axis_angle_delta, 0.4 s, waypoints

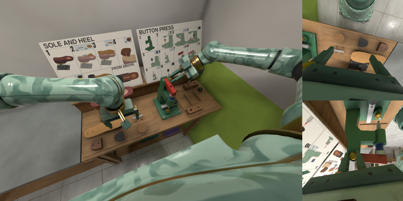R 477 -279 227, 18 75 -64, -96 0 -26, 20. L 348 20 181, 0 0 -100, 0 100 0, 110. Base. Camera 128 -27 602, 55 -21 -81, -35 -94 0

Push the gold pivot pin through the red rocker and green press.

right position: 0.0 0.1 -0.1; rotation: 0.95 -0.30 0.03 0.5; gripper: 3.5
left position: 0.0 0.0 0.0
base: 0.0 0.0 0.0
